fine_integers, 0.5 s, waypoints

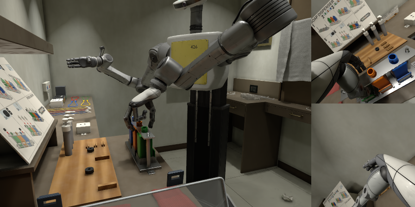R 410 -561 375, 76 65 -3, 65 -76 -9, 104, tips 9 -10 133, 25 112 135, 7 113 135, -11 113 131. L 517 49 130, -1 2 -100, -87 48 1, 52, tips 13 -16 134, 26 -85 135, 7 -85 135, -11 -43 71. Base. Camera 1033 572 361, -74 -65 -20, -66 75 -1
41047,-56057,37519,-18465,-5921,-17262,10370,876,-997,13307,2490,11224,13492,653,11267,13535,-1139,11307,13135,51673,4877,12993,-15939,27033,289,5209,1301,-1646,13368,2560,-8476,13528,723,-8474,13525,-1074,-4347,7129,0,0,0

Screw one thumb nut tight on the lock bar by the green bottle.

41004,-56065,37530,-18463,-5934,-17272,10370,877,-993,13308,2491,11222,13493,654,11266,13535,-1140,11305,13136,55726,4017,17477,-13643,28196,239,3887,1369,-2060,13470,2559,-7951,13530,720,-7940,13522,-1074,-4348,7232,-20,2,-2
